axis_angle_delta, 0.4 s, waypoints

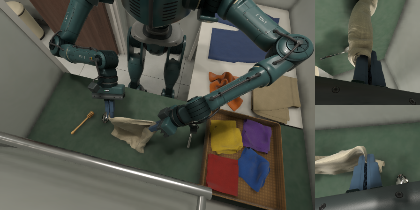R 500 -97 976, 72 9 -68, 12 -99 -1, 2. L 521 76 971, 22 -60 -77, 85 -26 45, 2. Base. Camera 638 89 1530, -36 -2 -93, -17 99 5

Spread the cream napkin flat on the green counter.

right position: -4.4 0.6 -4.6; rotation: -0.11 0.99 -0.05 7.0; gripper: 0.0
left position: -4.5 0.7 -4.6; rotation: 0.73 0.68 0.02 4.9; gripper: 0.0
base: 0.0 0.0 0.0
